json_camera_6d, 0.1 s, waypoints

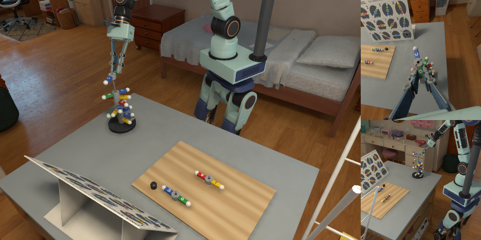R -272 -221 1113, -15 98 13, -95 -18 24, 15. Base. Camera 1641, -2 -78 -63
{"arm": {"position": [-0.272, -0.221, 1.113], "rotation": [-0.260, 0.082, -0.962, -0.954, -0.179, 0.242], "gripper": 0.015}, "base": [0.000, 0.000, 0.000]}

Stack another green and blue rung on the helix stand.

{"arm": {"position": [-0.272, -0.209, 1.122], "rotation": [-0.259, 0.081, -0.962, -0.954, -0.179, 0.242], "gripper": 0.000}, "base": [0.000, 0.000, 0.000]}
